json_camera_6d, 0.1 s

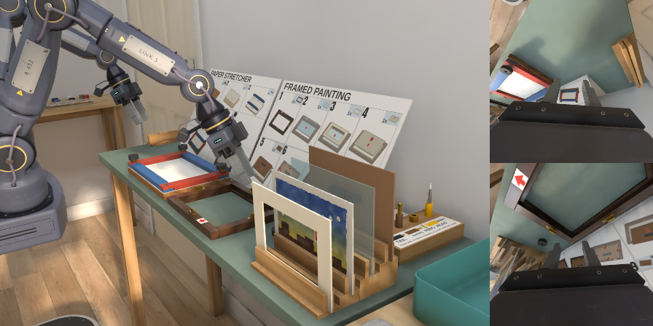R 5 28 1035, 48 85 20, 16 -31 94, 42. L -343 -146 1548, 47 87 16, 24 -30 92, 42. Base. Camera 440, -5 -95 -31
{"right": {"position": [0.005, 0.028, 1.035], "rotation": [-0.861, 0.418, 0.290, 0.164, -0.310, 0.936], "gripper": 0.042}, "left": {"position": [-0.343, -0.146, 1.548], "rotation": [-0.847, 0.398, 0.352, 0.243, -0.298, 0.923], "gripper": 0.042}, "base": [0.000, 0.000, 0.000]}

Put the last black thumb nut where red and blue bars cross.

{"right": {"position": [0.026, 0.051, 0.993], "rotation": [-0.847, 0.407, 0.342, 0.224, -0.310, 0.924], "gripper": 0.042}, "left": {"position": [-0.343, -0.146, 1.548], "rotation": [-0.848, 0.397, 0.352, 0.243, -0.299, 0.923], "gripper": 0.042}, "base": [0.000, 0.000, 0.000]}
